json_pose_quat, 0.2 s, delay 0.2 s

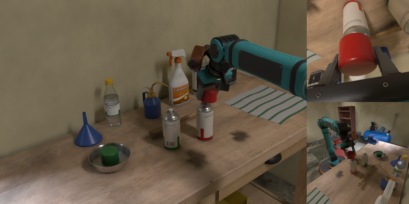R 723 -141 193, 46 -9 -89, 21 98 1, 60. Camera -91 660 707, 75 -51 -43, -59 -81 -6
{"arm": {"position": [0.723, -0.141, 0.193], "rotation": [0.238, 0.102, 0.966, -0.022], "gripper": 0.060}}

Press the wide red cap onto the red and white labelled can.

{"arm": {"position": [0.744, -0.144, 0.175], "rotation": [0.240, 0.101, 0.965, -0.026], "gripper": 0.056}}
